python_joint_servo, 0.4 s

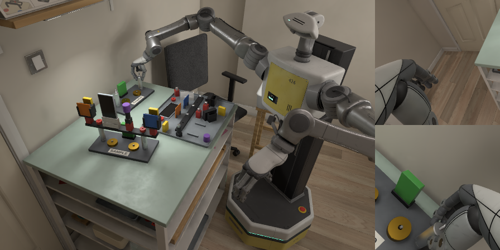R joints 96 102 -119 76 -92 42 -135, 548 -724 98, 0 1 -100, 68 -73 0, 17, tips 16 33 133, 25 65 135, 6 67 134, -11 44 66. L joints 66 86 -48 126 72 -76 60, 603 338 233, 0 0 -100, -100 0 0, 104, tips 9 10 133, 25 -112 135, 6 -113 135, -11 -113 131. Torso joints 625. Base. Camera 1044 700 872, -40 -68 -61, -86 51 0
right.servo_j([1.684, 1.783, -2.082, 1.324, -1.604, 0.733, -2.350])
right.gripper.move(0.017)
right.move_thumb(0.016, 0.033, 0.133)
right.move_index(0.025, 0.065, 0.135)
right.move_middle(0.006, 0.067, 0.134)
right.move_ring(-0.011, 0.044, 0.066)
left.servo_j([1.145, 1.499, -0.843, 2.206, 1.262, -1.329, 1.043])
left.gripper.move(0.104)
left.move_thumb(0.009, 0.010, 0.133)
left.move_index(0.025, -0.112, 0.135)
left.move_middle(0.006, -0.113, 0.135)
left.move_ring(-0.011, -0.113, 0.131)
torso.move(0.625)
base.move(0.000, 0.000, 0.000)

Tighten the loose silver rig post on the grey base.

right.servo_j([1.727, 1.567, -2.118, 1.200, -1.742, 1.250, -1.490])
right.gripper.move(0.003)
right.move_thumb(0.017, 0.051, 0.128)
right.move_index(0.024, 0.056, 0.132)
right.move_middle(0.007, 0.058, 0.131)
right.move_ring(-0.011, 0.045, 0.063)
left.servo_j([1.147, 1.500, -0.842, 2.206, 1.264, -1.330, 1.043])
